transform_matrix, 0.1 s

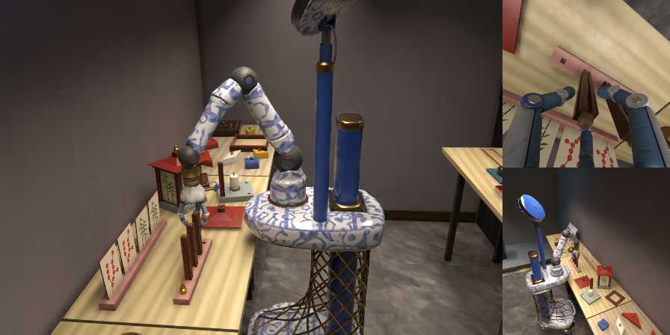R 386 189 164, -1 0 -100, -1 100 0, 40, tips 0 -28 146, 24 14 146, -24 14 147. Base. Camera 6 1474 920, 12 -91 -39, -99 -12 -3
matrix: -1.000 -0.010 -0.008 0.386 -0.010 1.000 0.002 0.189 0.008 0.002 -1.000 0.164; gripper: 0.040; thumb: 0.000 -0.028 0.146; index: 0.024 0.014 0.146; middle: -0.024 0.014 0.147
base: 0.000 0.000 0.000

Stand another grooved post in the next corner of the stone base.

matrix: -1.000 -0.009 -0.004 0.387 -0.009 1.000 0.003 0.189 0.004 0.003 -1.000 0.133; index: 0.025 0.014 0.146; middle: -0.023 0.013 0.147
